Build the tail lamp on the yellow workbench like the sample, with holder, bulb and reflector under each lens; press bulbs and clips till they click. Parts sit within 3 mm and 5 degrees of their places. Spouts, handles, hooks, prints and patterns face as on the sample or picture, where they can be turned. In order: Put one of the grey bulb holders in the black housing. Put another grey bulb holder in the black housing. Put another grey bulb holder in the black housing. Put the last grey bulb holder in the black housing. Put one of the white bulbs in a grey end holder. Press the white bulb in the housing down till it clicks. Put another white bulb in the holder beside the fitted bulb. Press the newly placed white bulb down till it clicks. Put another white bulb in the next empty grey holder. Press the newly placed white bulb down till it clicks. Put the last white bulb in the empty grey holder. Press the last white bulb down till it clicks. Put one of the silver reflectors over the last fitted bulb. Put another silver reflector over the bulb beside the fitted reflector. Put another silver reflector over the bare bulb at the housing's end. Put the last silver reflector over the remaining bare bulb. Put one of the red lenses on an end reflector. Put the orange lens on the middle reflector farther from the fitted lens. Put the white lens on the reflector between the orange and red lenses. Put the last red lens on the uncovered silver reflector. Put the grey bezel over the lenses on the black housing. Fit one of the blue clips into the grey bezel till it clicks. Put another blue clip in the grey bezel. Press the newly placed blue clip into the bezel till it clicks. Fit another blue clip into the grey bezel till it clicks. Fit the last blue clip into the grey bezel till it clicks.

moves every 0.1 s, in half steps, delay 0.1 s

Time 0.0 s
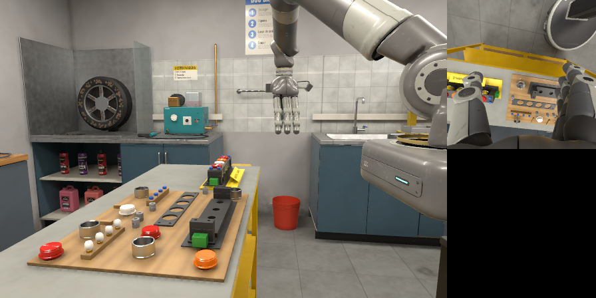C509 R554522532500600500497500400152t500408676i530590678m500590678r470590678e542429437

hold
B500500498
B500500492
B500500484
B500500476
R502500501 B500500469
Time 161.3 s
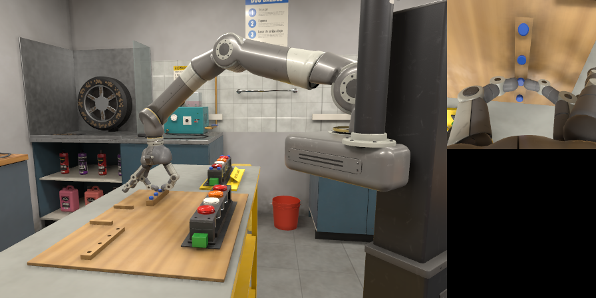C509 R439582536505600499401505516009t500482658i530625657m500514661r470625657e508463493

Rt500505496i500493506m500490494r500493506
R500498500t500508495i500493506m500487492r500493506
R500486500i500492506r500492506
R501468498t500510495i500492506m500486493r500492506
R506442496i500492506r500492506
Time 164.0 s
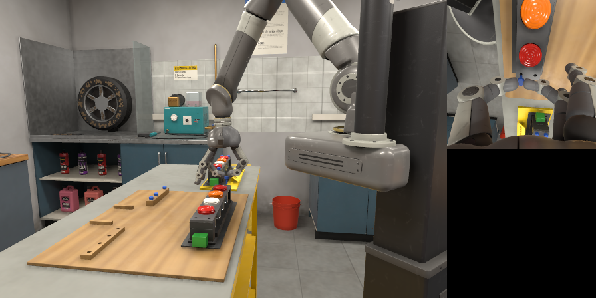C509 R502564511505600499401505516008t500482658i530594677m500513660r470594676e544413479

R501510498
R500510500
R500512500
R500512500
R500512500
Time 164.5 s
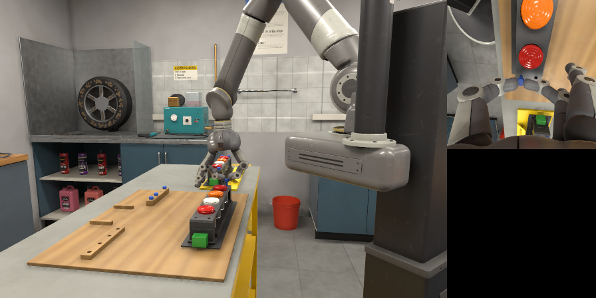C509 R502566511505600499401505516008t500482658i530594677m500513660r470594676e542415480

R500512500
R500512500
R500510500
hold
hold
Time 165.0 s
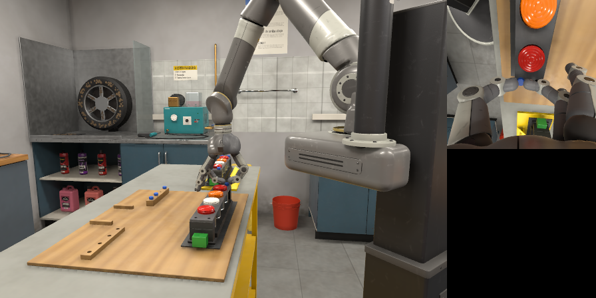C509 R502570511505600499401505516008t500482658i530594677m500513660r470594676e541416481

Rt500516490i500504498m500477485r500504498
R500504500t500523483m500466473
Rt500526481i500502499m500463470r500502499
R500506500i500499500m500462469r500499501
R500512500t500526480
R500516500i500498501r500498501
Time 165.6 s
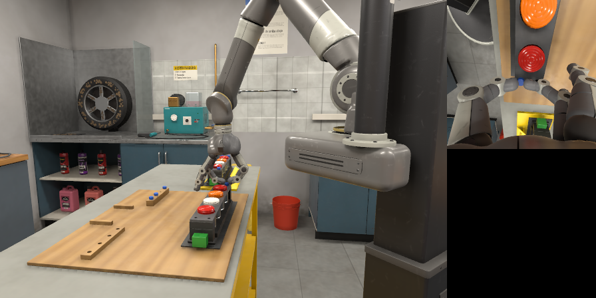C509 R502570511505600499401505516008t500482658i530597675m500514660r470597675e541416481

R500522500t500526481m500461468
R500528500
R500532500
R500536500
hold
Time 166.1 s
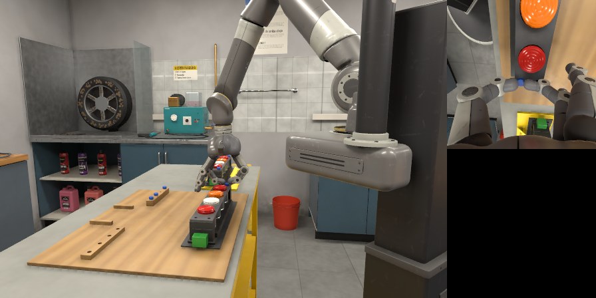C509 R502570511505600500401505516009t500482657i530595676m500514659r470595676e540417482

Rt500527483m500462471
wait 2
R500518500
R500506500t500521488m500469480
R501504498t500507496m500488494
R503504499t500499499m500500499
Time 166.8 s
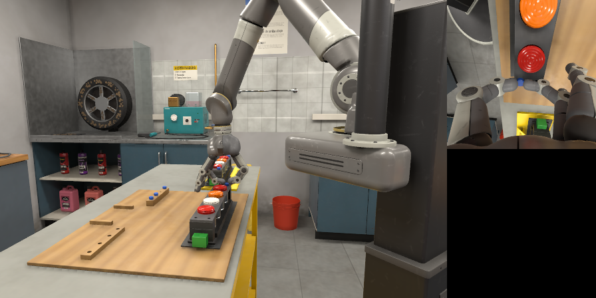C509 R502570511505600499401505516008t500481658i530595676m500513659r470595676e540417481

Rt500497499m500502499
Rt500496499m500503499
R500500500t500495500m500505501
R500500500i500514492m500507502r500514493
R500498500t500498501i500517491r500520489
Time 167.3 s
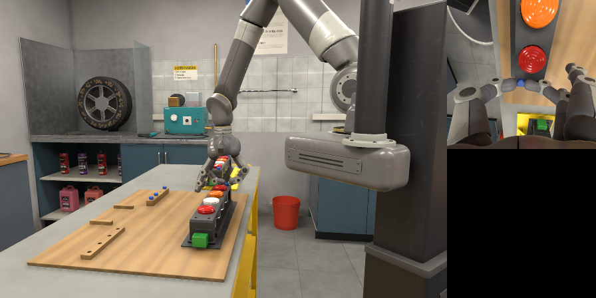C509 R502571511505600499401505516013t500479657i530595676m500515658r470595676e540417482

R500486500i500520488r500522486
R497472501i500516489r500515489
R490470507i500512490r500511491
R475476515i500508493
R445486534i500505496r500504497
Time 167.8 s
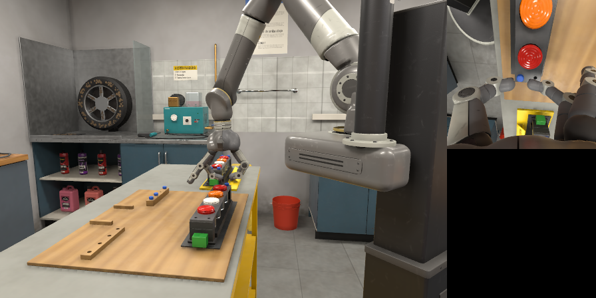C509 R502566511505600499401505516022t500476657i530618663m500521660r470619662e543415480

R417496550r500502498
R401502560
R396502562
R396502562
R396506562
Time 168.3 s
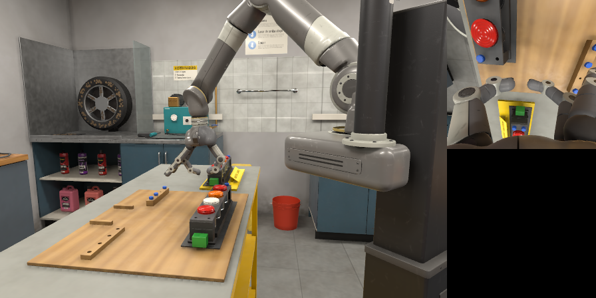C509 R479564525506600499401506516022t500476658i530625657m500521660r470624657e532425486

R398522563
R401538560
R408548554
R417550550
R437542537
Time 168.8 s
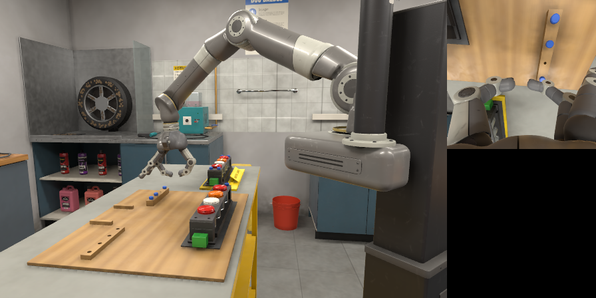C509 R454570540506600498402506516022t500476658i530625657m500521660r470624657e516450495

R458532524
R478516514
R492506507
hold
hold
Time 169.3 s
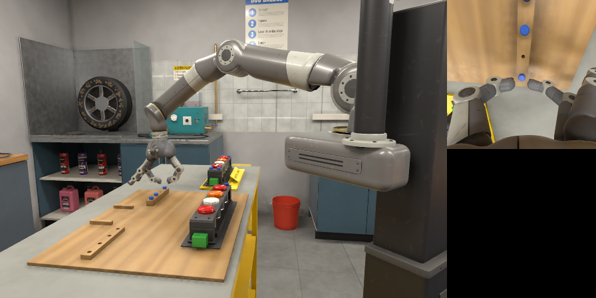C509 R441578548506600499401506516022t500476658i530625657m500521660r470624657e510467497

hold
hold
hold
R500506500
R498512499
R498516499
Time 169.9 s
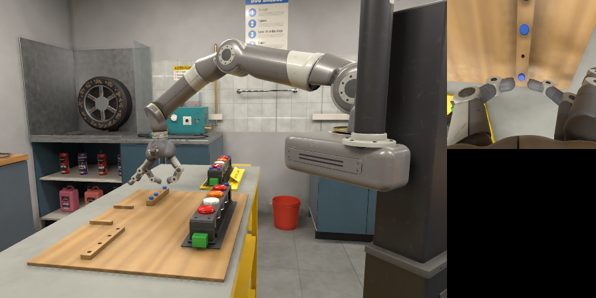C509 R441579548505600499401505516022t500476658i530625657m500521660r470624657e510467497

R500516500t500504500m500496500
R502514501t500505500m500495500
R500510500m500495500
Rt500504500m500495500
Rt500503500m500495500
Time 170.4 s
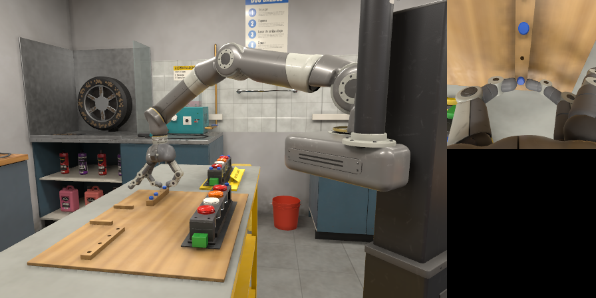C509 R440582548505600499401505516015t500479658i530625657m500518660r470624657e510469498

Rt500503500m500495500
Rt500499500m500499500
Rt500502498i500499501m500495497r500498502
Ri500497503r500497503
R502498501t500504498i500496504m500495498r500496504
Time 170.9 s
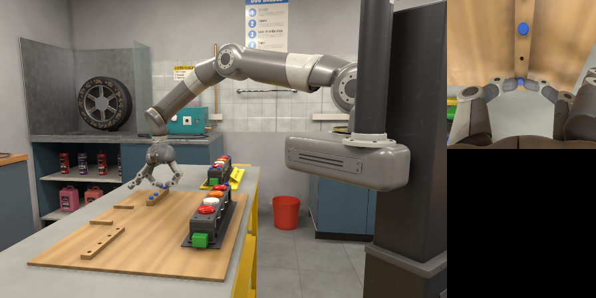C509 R440583548505600499401505516009t500481658i530624657m500513660r470624657e509469498

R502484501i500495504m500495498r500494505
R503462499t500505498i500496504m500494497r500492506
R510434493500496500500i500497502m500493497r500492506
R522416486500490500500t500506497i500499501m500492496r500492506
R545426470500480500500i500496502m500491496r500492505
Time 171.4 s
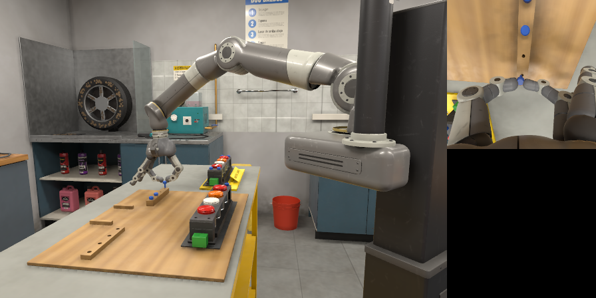C509 R441577547505600499401505516008t500481658i530617664m500513660r470616664e511463497

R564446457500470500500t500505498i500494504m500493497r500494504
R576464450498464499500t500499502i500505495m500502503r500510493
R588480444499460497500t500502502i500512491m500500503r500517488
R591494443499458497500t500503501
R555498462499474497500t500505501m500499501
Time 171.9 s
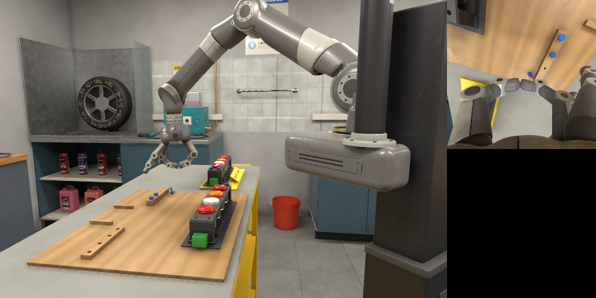C509 R459561535504600501401504486000t500485657i530619662m500507659r470618663e525435492

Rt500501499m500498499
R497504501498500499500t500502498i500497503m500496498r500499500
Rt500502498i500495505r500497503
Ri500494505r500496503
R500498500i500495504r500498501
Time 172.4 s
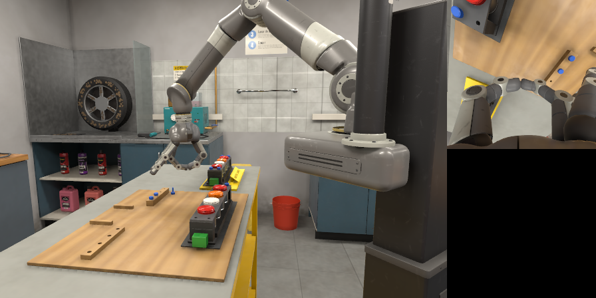C509 R466561531505600501403505474000t500487658i530623658m500507660r470621660e529430490

Rr500498501
R499498502498502499500t500502499i500503498m500498499r500499501 B500500500
R498492504496510500500t500498500i500505496m500503500r500502499
R491488509488524501500t500493500i500509493m500510500r500506495
R483492517477548502500t500491500m500512500r500507494
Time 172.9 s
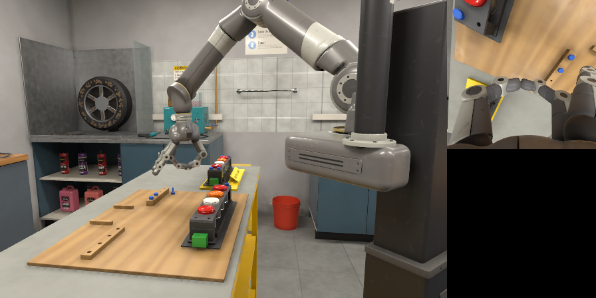C509 R466560531505600499403504478000t500487658i530617663m500508660r470618663e530430491

R478498523469566505500i500505495
R477502527466574511500
R477500525466576515500i500504496r500502498
R478500523468578521500
R478504523472578527500i500505496
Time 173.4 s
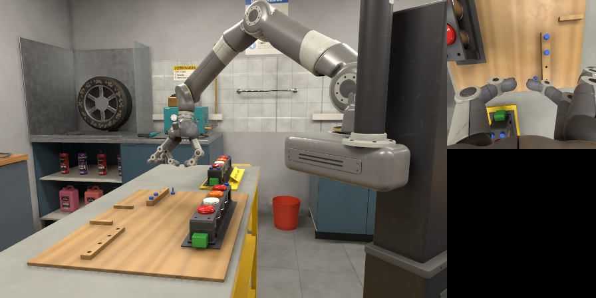C509 R460559536489596474407500536017t500479658i530620661m500519660r470624657e532439502

R478514523475578530500i500505496r500502498
R480524519480576533500r500503497
R482538516487568532500i500501499
R485548513493562530500
R489544510497550525500
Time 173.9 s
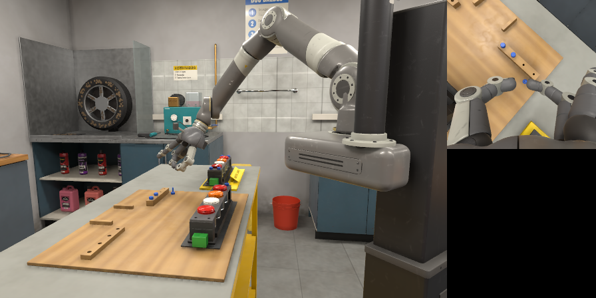C509 R452564542446581478454494589018t500478658i530624658m500520660r470622659e547441513

R494532508499536517500
R496526505500526513500
R493526501501524512500
R495526502501524512500
R495524502501522512500
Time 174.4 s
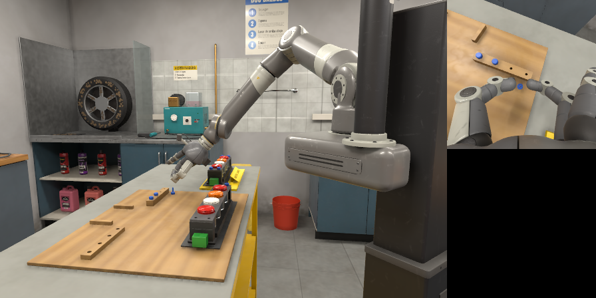C509 R449573544429571498489491599018t500478658i530623658m500520660r470622659e566454526

R494522504501522512500
R493514506502520510500
R496506503
R500502500501504503500
hold
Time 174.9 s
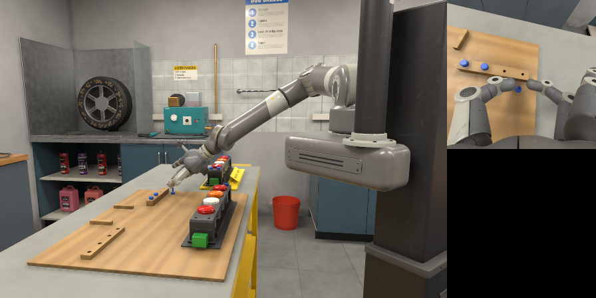C509 R448577546425565512507490599018t500478658i530623658m500520660r470622659e584481535

hold
hold
hold
hold
R500508500r500502498
R498516499499498502500t500502499i500500499m500497498
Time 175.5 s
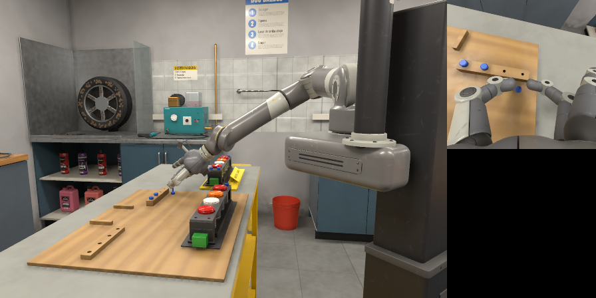C509 R448578546424564512508490599018t500478658i530623658m500520660r470622659e585483536

R498522499t500501500i500501499m500499500
R500524500t500502499i500501499m500496499r500502498
R500522500t500504498i500499501m500494497r500499501
R500520500t500506498i500494504m500491496r500495504
R500514500t500500501i500504496m500502502r500505496
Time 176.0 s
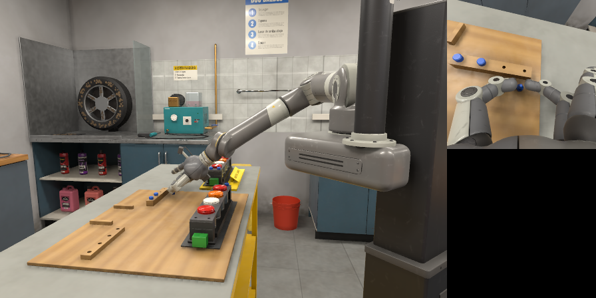C509 R447584545424564511507490599010t500481657i530620661m500514658r470620661e585489536

R502508501m500505503
R502504501
hold
hold
Rt500506500m500495500
Rm500495500
